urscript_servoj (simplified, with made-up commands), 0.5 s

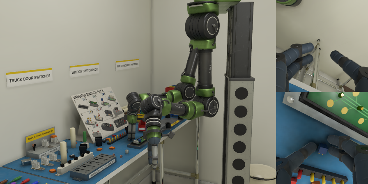R joints -38 11 82 -35 -101 -70, 469 11 11, 6 9 -99, -27 96 7, 20, tips 0 -19 145, 12 18 147, -12 18 147. L joints 48 -11 115 -32 -80 -127, 271 521 73, 0 0 -100, -22 98 0, 29, tips 0 24 145, 12 -23 146, -12 -23 146. Torso joints 668. Base. Camera 125 1670 545, 17 -97 -16, -98 -17 -1
right: servoj([-0.6643, 0.1885, 1.4267, -0.6147, -1.7682, -1.2207])
right: rq_move(215)
right: set_thumb([0.000, -0.019, 0.145])
right: set_index([0.012, 0.018, 0.147])
right: set_middle([-0.012, 0.018, 0.147])
left: servoj([0.8444, -0.1862, 2.0145, -0.5564, -1.4026, -2.2162])
left: rq_move(196)
left: set_thumb([0.000, 0.024, 0.145])
left: set_index([0.012, -0.023, 0.146])
left: set_middle([-0.012, -0.023, 0.146])
set_torso([0.668])
set_base([0.000, 0.000, 0.0000])

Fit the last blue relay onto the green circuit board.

right: servoj([-0.6646, 0.1882, 1.4236, -0.6124, -1.7646, -1.2184])
right: rq_move(248)
right: set_thumb([0.000, -0.011, 0.145])
right: set_index([0.012, 0.009, 0.147])
right: set_middle([-0.012, 0.009, 0.147])
left: servoj([0.8440, -0.1856, 2.0145, -0.5565, -1.4035, -2.2164])
